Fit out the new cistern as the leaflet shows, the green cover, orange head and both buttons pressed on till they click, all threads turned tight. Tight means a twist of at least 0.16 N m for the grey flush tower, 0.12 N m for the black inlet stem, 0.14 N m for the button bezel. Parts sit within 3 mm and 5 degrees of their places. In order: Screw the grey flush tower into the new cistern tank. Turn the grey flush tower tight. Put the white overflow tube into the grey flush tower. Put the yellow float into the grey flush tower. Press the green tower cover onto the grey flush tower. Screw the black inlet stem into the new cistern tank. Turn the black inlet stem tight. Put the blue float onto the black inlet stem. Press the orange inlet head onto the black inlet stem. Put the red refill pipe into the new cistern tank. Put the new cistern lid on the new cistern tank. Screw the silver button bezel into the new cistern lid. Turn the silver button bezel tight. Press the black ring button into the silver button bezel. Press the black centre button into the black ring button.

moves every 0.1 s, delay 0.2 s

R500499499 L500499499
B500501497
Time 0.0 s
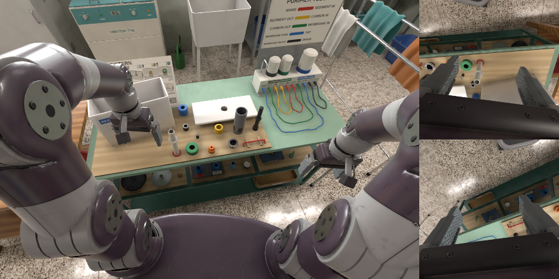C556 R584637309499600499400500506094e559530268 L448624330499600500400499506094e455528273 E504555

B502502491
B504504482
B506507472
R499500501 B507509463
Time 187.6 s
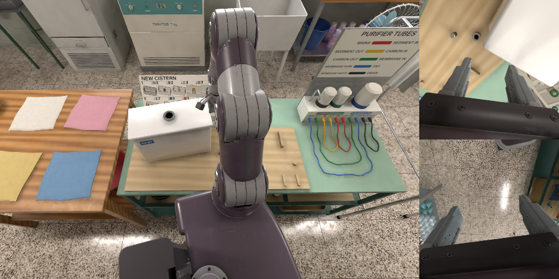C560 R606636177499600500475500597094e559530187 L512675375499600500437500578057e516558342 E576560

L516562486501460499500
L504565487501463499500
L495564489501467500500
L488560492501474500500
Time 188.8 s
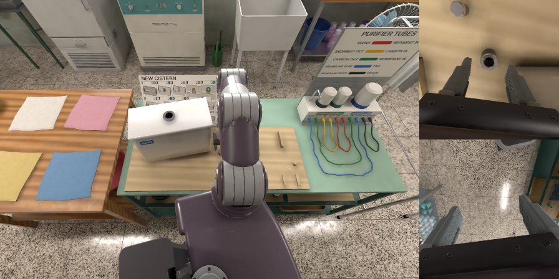C560 R606636176499600500475500597094e559530186 L516730367500600500400500498057e517603356 E576560

hold
hold
L499499500
hold
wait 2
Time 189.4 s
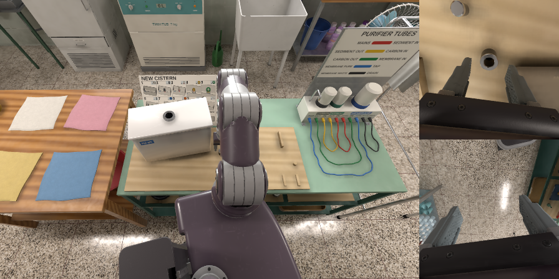C560 R606636176499600500475500597094e559530187 L515730367500600500400500498057e516603356 E576560

L500506498500499500490
L501512498500499499489
L501515498
L500513498
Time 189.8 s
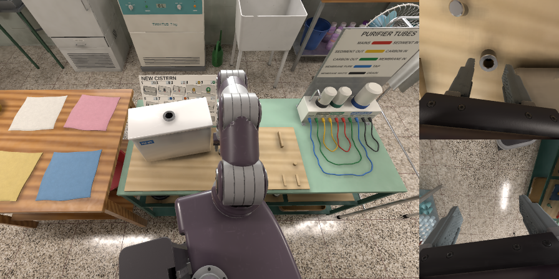C560 R606636176499600500475500597094e559530187 L516733367500600500400500497046e516606356 E576560

L500507499
L500502499
hold
hold
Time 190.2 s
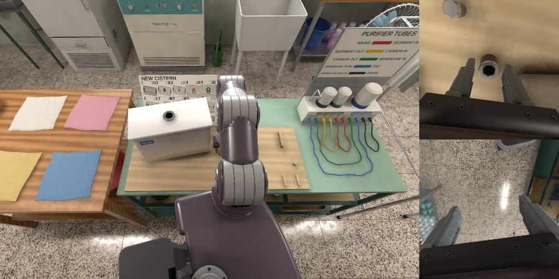C560 R606636176499600500475500597094e559530186 L516737366500600500400500497046e516610356 E576560

hold
L500499499500500500460
L500499499500500500460
L500499499500500500460
hold
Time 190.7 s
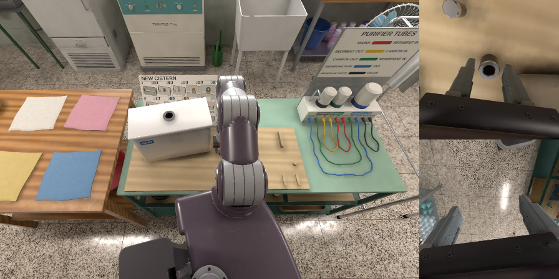C560 R606636176499600500475500597094e559530186 L516737367500600500400500497033e516610356 E576560

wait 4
L500488499
L502475500
L507459501
L511446502500499500500
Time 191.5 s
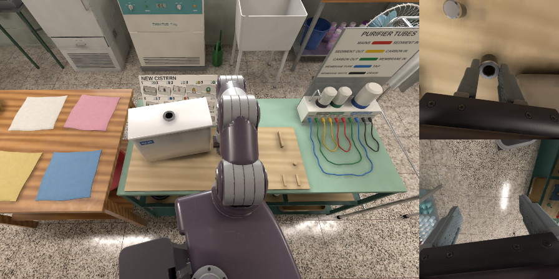C560 R606636176499600500475500597094e559530186 L516733366500600500400500497033e517605355 E576560

Re500501500 L512436505500498500500e510440497
L509432507499497500500
L502432509499497500500
L494432509499497500500
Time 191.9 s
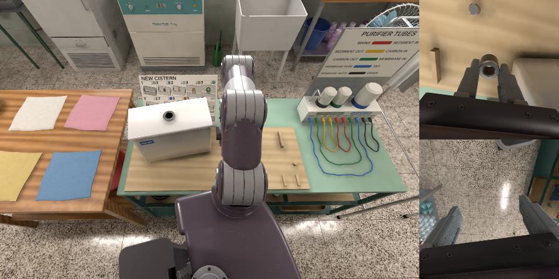C560 R606637176499600500475500597094e558530187 L520711369500600501400500495033e520581353 E576560

L486432510
L480434510499499500500
L470439510499499500500
L459445509
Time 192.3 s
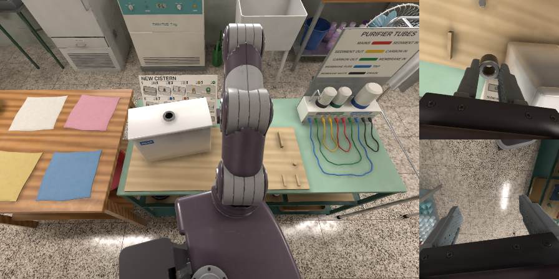C560 R606637176499600500475500597094e558530187 L516682373500600501400500492033e516559343 E576560

L449455507499499500500
L442464506
L435473506500499501500
L432481505500499501500
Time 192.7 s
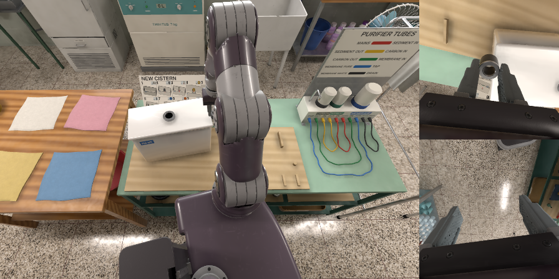C560 R606637177499600500475500597094e558530187 L498661376501600500400501490033e505548334 E576560

L431489504
L432494503500499501500
L441503502
L454511502
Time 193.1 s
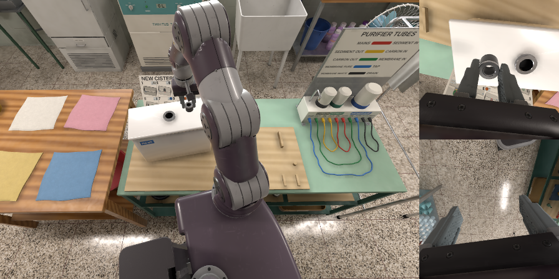C560 R606637176499600500475500597094e559530187 L474655378501600500401501489033e495550332 E576560

L472517501
L486518500
L496511500
hold
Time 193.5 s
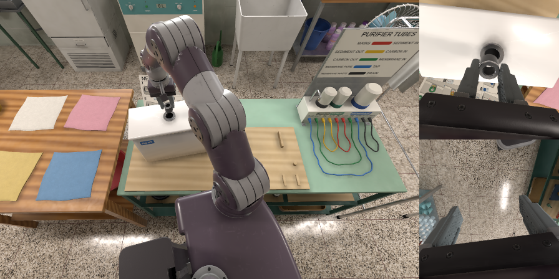C560 R606636176499600500475500597094e559530187 L454660379501600500401501488033e484559334 E576560

L501499499
hold
hold
hold
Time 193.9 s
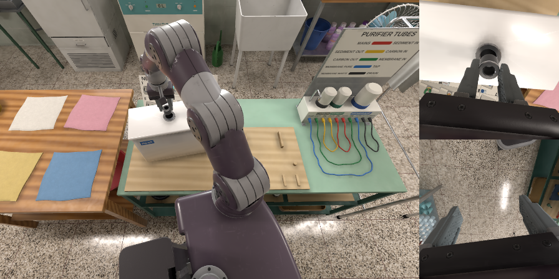C560 R606637176499600500475500597094e559530187 L453662379500600500401500488033e483559335 E576560

L501499499
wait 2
L502503499
L502508500
L502511500
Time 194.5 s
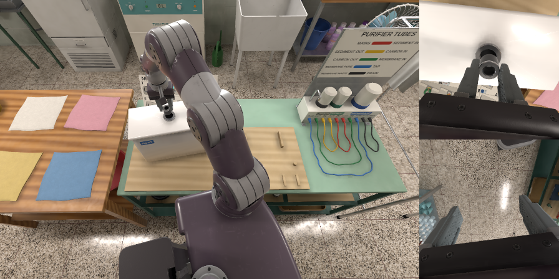C560 R606637176499600500475500597094e559530187 L453662379500600500401500488033e483559335 E576560

L502512499
L501511499
L501511499
L501513499
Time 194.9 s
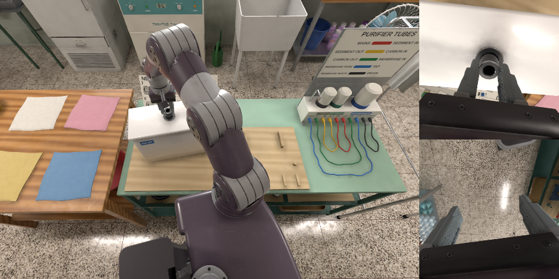C560 R606637176499600500475500597094e559530186 L454668379500600500401500488033e482563337 E576560

L501514499
L501512499
L500509499
L501506499
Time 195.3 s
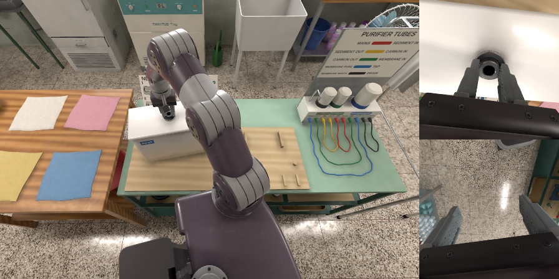C560 R606637176499600500475500597094e559530187 L453673379500600500401500488033e481566338 E576560

L501505499
L501502499
L501499499
L501498499
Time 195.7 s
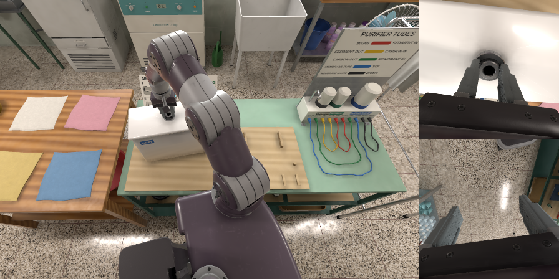C560 R606637177499600500475500597094e559530187 L453673380500600501401500488033e481567339 E576560

hold
hold
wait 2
L501498499500500500510
hold
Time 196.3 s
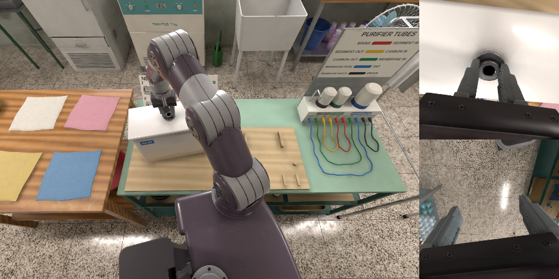C560 R606636176499600500475500597094e559530187 L453673379500600500401500488033e481566338 E576560

hold
hold
L501494499
L502484499
L506478495
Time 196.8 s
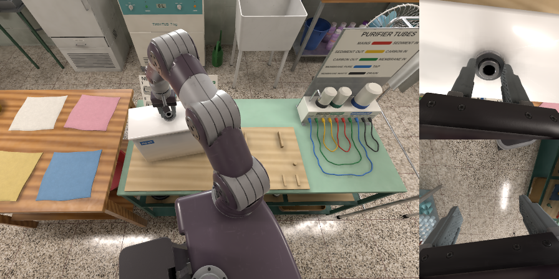C560 R606637176499600500475500597094e559530187 L453673379500600500401500488043e481566338 E576560

L513477490500499500500
L524482482500498500500
L536491475500497500500
L545501469500497499500
